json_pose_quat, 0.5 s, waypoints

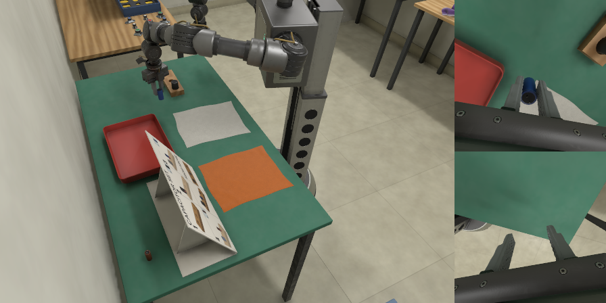R 386 -397 108, 0 -1 -100, 77 -64 1, 55. L 594 9 124, 0 0 -100, -77 -63 0, 24. Base. Camera 391 1315 1032, -6 -70 -71, -100 8 0
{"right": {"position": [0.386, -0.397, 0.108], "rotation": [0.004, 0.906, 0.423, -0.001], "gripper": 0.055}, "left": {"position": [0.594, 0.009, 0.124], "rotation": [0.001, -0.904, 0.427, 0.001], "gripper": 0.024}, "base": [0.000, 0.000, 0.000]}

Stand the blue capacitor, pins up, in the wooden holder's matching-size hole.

{"right": {"position": [0.385, -0.397, 0.108]}, "left": {"position": [0.594, 0.009, 0.125], "gripper": 0.000}, "base": [0.000, 0.000, -0.264]}
